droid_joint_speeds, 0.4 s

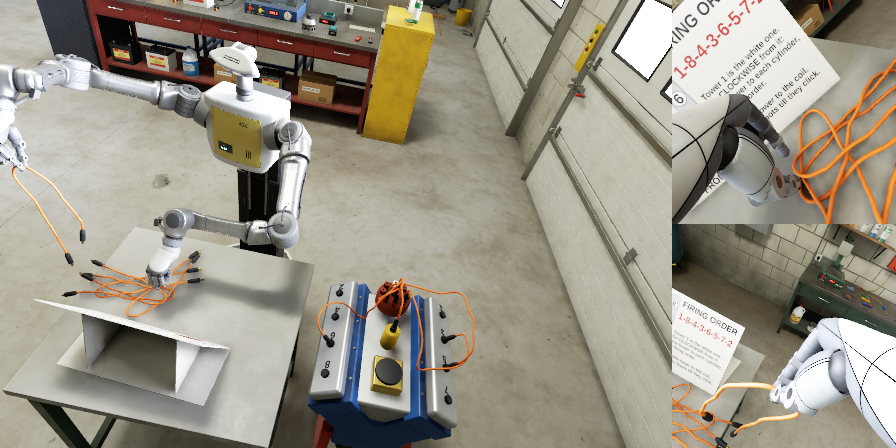R joints 96 71 -67 85 101 -68 30, 740 -301 472, -5 23 -97, 98 21 0, 0, tips 17 43 134, 18 53 135, 7 48 67, -11 47 60. L joints 60 33 -71 104 29 -83 82, 671 32 83, 0 1 -100, -100 0 0, 14, tips 15 -30 134, 17 -72 135, 7 -47 80, -11 -44 71. Torso joints 774. Base. Camera 1325 742 1200, -73 -17 -66, -34 93 14

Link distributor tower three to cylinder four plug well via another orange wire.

[0.00, 0.00, 0.00, 0.00, 0.00, 0.00, 0.00, 1.00, 0.000, 0.000, 0.000, 0.000, 0.000, 0.000, 0.000, 0.000, 0.000, 0.000, 0.000, 0.000, -0.09, -0.11, -0.08, -0.17, -0.12, 0.16, -0.03, 0.87, 0.000, 0.000, 0.000, 0.000, 0.000, 0.000, 0.000, 0.000, 0.000, 0.000, 0.000, 0.000, 0.001, 0.000, 0.000, 0.000]
